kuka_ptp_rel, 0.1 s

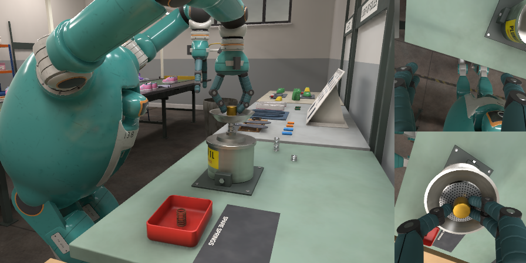R joints 133 57 -90 107 114 -83 57, 446 -75 201, 0 0 -100, 95 31 0, 24, tips 0 -21 144, 12 21 146, -12 20 146. L joints 148 73 -96 129 -56 81 -10, 340 135 239, -1 0 -100, 0 -100 0, 126, tips 0 75 146, 12 -74 146, -12 -74 146. Torso joints 413. Base. Camera 440 -880 333, -10 97 -24, 99 11 -1

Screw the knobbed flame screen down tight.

R: PTP_REL {A1 -1.60, A2 0.01, A3 2.04, A4 -0.08, A5 -0.92, A6 -1.28, A7 -12.08}
R: GRIP(24.0)
L: PTP_REL {A1 -0.03, A2 -0.06, A3 -0.01, A4 -0.04, A5 -0.02, A6 -0.02, A7 0.00}
